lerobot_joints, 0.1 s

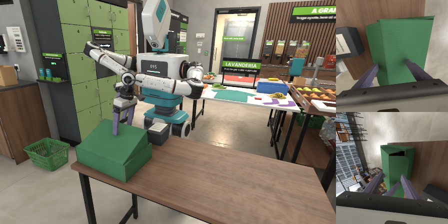R joints 113 22 -119 132 38 -67 40, 465 -8 187, 71 28 -64, -69 12 -71, 66. L joints 81 25 -74 85 83 -90 -26, 526 69 148, 6 -18 -98, 99 11 4, 102. Torso joints 405. Base. Camera 1123 663 558, -81 -46 -36, -50 87 2
{"right_j1.pos": 112.6, "right_j2.pos": 22.4, "right_j3.pos": -118.7, "right_j4.pos": 132.2, "right_j5.pos": 37.5, "right_j6.pos": -66.6, "right_j7.pos": 39.6, "right_grip.pos": 51, "left_j1.pos": 80.9, "left_j2.pos": 25.0, "left_j3.pos": -74.4, "left_j4.pos": 84.8, "left_j5.pos": 83.0, "left_j6.pos": -90.1, "left_j7.pos": -25.7, "left_grip.pos": 80, "t1.pos": 405.5, "forward.pos": 0.0, "left.pos": 0.0, "turn_left.pos": 0.0}

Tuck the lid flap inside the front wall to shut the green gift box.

{"right_j1.pos": 115.2, "right_j2.pos": 17.9, "right_j3.pos": -119.3, "right_j4.pos": 128.5, "right_j5.pos": 43.3, "right_j6.pos": -62.6, "right_j7.pos": 32.3, "right_grip.pos": 51, "left_j1.pos": 80.7, "left_j2.pos": 25.0, "left_j3.pos": -74.5, "left_j4.pos": 84.9, "left_j5.pos": 82.8, "left_j6.pos": -89.9, "left_j7.pos": -25.7, "left_grip.pos": 79, "t1.pos": 406.0, "forward.pos": 0.1, "left.pos": 0.0, "turn_left.pos": 0.0}
